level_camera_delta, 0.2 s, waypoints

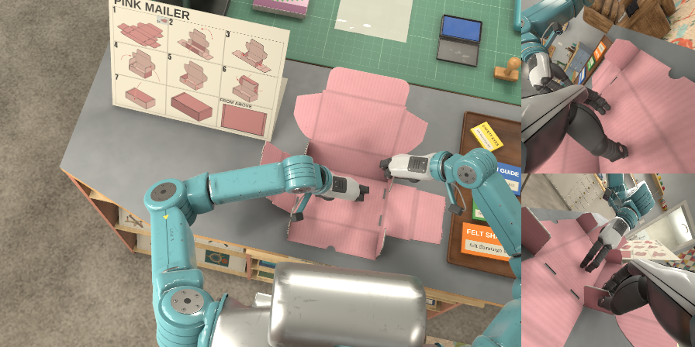R 324 1217 493, -8 97 25, -96 -14 23, 0, tips 15 39 124, 21 53 125, 5 54 126. L 200 1265 456, 3 98 22, -100 2 4, 72, tips 13 -2 124, 21 -89 125, 4 -89 125. Base. Camera 1283, 1 93 38, 100 -1 0

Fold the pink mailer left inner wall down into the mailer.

R500503502500500500502t500500500i500502500m500501500 L497516502499500500496t502496500i501500500m500501500 B500500500
